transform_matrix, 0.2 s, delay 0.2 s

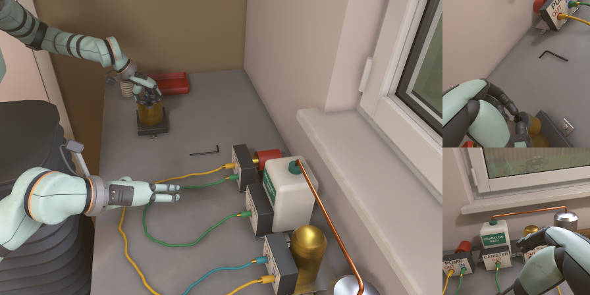R 382 -240 245, 36 70 -62, 89 -45 2, 81, tips 13 -10 103, 18 89 104, 3 90 105. L 389 268 113, -2 -1 -100, -100 3 2, 5, tips 15 -27 90, 15 -52 91, 5 -36 62. Base. Camera 404 -759 751, 16 76 -63, 98 -20 1
right matrix: 0.261 0.895 0.363 0.382 0.557 -0.447 0.700 -0.240 0.788 0.019 -0.615 0.245; gripper: 0.081; thumb: 0.013 -0.010 0.103; index: 0.018 0.089 0.104; middle: 0.003 0.090 0.105
left matrix: -0.032 -0.999 -0.016 0.389 -0.999 0.032 -0.006 0.268 0.006 0.016 -1.000 0.113; gripper: 0.005; thumb: 0.015 -0.027 0.090; index: 0.015 -0.052 0.091; middle: 0.005 -0.036 0.062
base: 0.000 0.000 0.000

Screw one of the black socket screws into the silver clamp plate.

right matrix: 0.261 0.894 0.363 0.382 0.557 -0.447 0.700 -0.240 0.788 0.019 -0.615 0.245
left matrix: 0.751 -0.660 -0.005 0.389 -0.660 -0.751 -0.005 0.267 0.000 0.007 -1.000 0.113; gripper: 0.006
